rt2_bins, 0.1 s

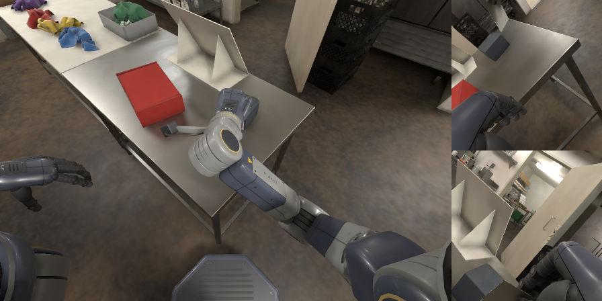R 493 -8 222, 52 -11 -85, 83 -17 53, 0, tips 15 40 124, 22 50 126, 3 52 125, -12 47 121, -27 49 110. L 291 397 149, 0 -1 -100, -57 82 -1, 96, tips 15 11 123, 21 -104 124, 4 -104 126, -12 -104 122, -28 -103 103. Base. Head 0 55. Camera 102 3 605, 57 0 -82, 0 -100 0

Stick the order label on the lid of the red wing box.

0 128 128 128 128 128 128 255 128 128 128 128 128 128 128 128 128 128 128 128 128 128 128 128 128 128 128 128 128 0 128 128 128 128 128 128 128 128 128 128 128 128 128 128 128 122 144 122 128 128
